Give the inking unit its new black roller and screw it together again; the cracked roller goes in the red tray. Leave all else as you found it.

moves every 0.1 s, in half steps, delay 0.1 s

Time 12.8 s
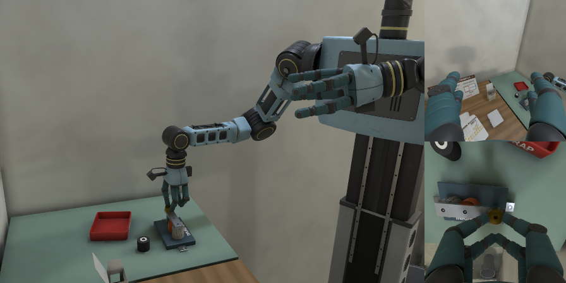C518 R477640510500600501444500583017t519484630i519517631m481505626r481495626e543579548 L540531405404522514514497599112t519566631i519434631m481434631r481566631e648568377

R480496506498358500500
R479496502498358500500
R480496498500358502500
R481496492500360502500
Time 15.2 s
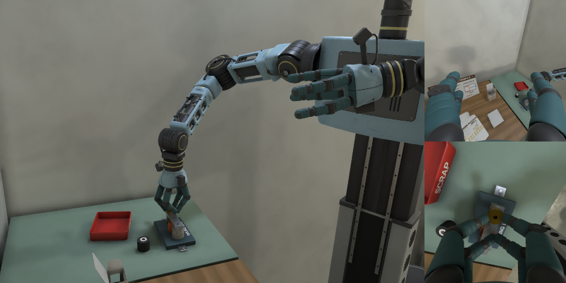C518 R476640504500600500574500567017t519484630i519517631m481505626r481495626e512540554 L540531405404522514514497599112t519566631i519434631m481434631r481566631e648568377

hold
hold
R502496500500508502500t500515494i500476488m500484491r500515491
R502496498500516502500t500499500i500499500m500501500r500501500
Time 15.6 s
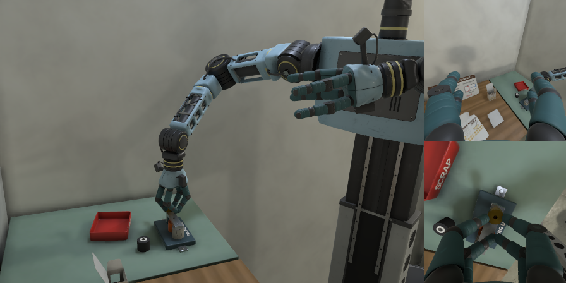C518 R476640504500600500572500569017t519484630i519517631m481505626r481495626e512539554 L540531405404522514514497599112t519566631i519434631m481434631r481566631e648568377

R498494498500536500500t500498500i500502500m500502500r500498500
R495492495500558500500t500496500i500504500m500504500r500496500
R489492494500592500500i500504500r500496500
R485494495500620500500m500502500e514538501
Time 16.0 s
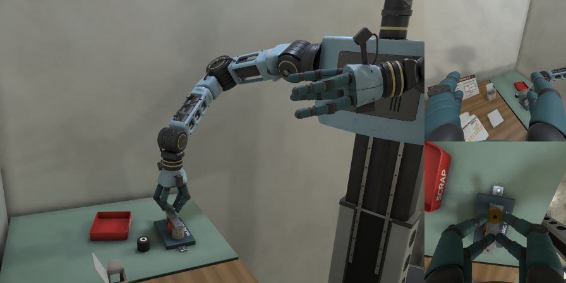C518 R475639503500600500587500550024t519480630i519520631m481508627r481492627e513541554 L540531405404522514514497599112t519566631i519434631m481434631r481566631e648568377

R480494496500636500500m500508502r500493502e518542502
R479496502500642500500t500499501i500501500m500510503r500490503
R480498506500644502500i500501500m500511503r500490503
R484500511500646500500t500499501m500508503r500492503
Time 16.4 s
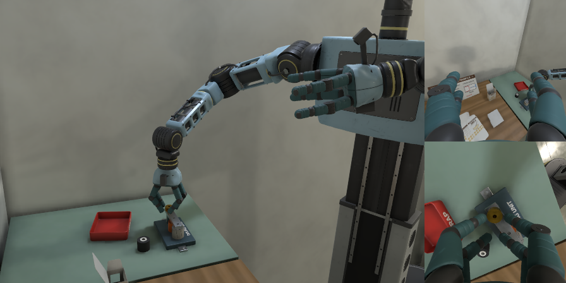C518 R471638503500600500596500472028t519478631i519522631m481515629r481485629e515547555 L540531405404522514514497599112t519566631i519434631m481434631r481566631e648568377

R487498516500646500500m500506502r500494502
R488498518500646500500t500499500
R493498523500646500500
R499500524500646500500
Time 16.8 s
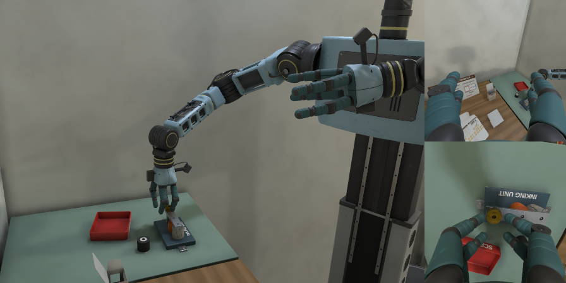C518 R469639505500600500539500408029t519477631i519523631m481522631r481478631e518552555 L540531405404522514514497599112t519566631i519434631m481434631r481566631e648568377

R504498523500644500500e531532508
R508498522500644500500e535536507
R512498521500644500500
R518498520500646500500
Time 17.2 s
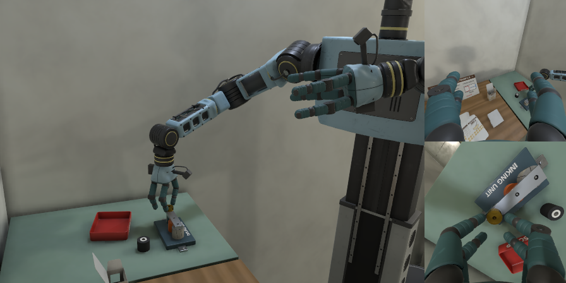C518 R469638509500600499454500411030t519477631i519523631m481523631r481477631e523557556 L540531405404522514514497599112t519566631i519434631m481434631r481566631e648568377

R522498514500646500500
R524498511500646500500
R525500505500646500500
R524500501500644500500
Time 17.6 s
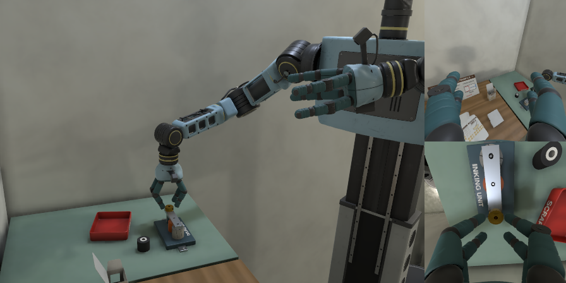C518 R472638512500600499402500478030t519477631i519523631m481523631r481477631e531564557 L540531405404522514514497599112t519566631i519434631m481434631r481566631e648568377

R524500494500644500500
R522498490500644500500
R521498486500646498500
R520498484500646498500
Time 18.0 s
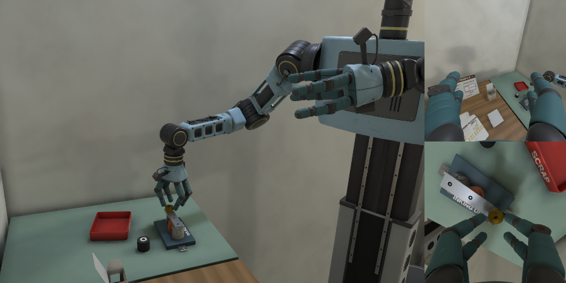C518 R476639511500600499421500561030t519477631i519523631m481523631r481477631e539573553 L540531405404522514514497599112t519566631i519434631m481434631r481566631e648568377

R514498480500646500500
R509498477502644500500e529548438
R505500476502644500500e522544431
R498500477500642500500e517540426
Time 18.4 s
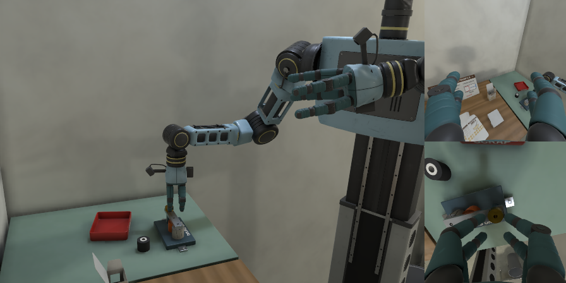C518 R478638508500600500496500600030t519477631i519523631m481523631r481477631e546583544 L540531405404522514514497599112t519566631i519434631m481434631r481566631e648568377

R498500481500622500500e514534431
R497498485500594500500e507524444
R498498491500556500500
hold
